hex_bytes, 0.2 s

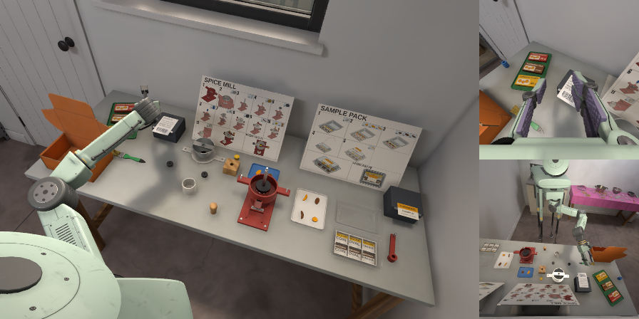R -307 763 939, -22 58 79, 96 0 27, 46. Base. Camera 1004, 5 74 67, 100 -7 0

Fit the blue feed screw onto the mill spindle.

86D78B8D284C8107CD9DB800800800
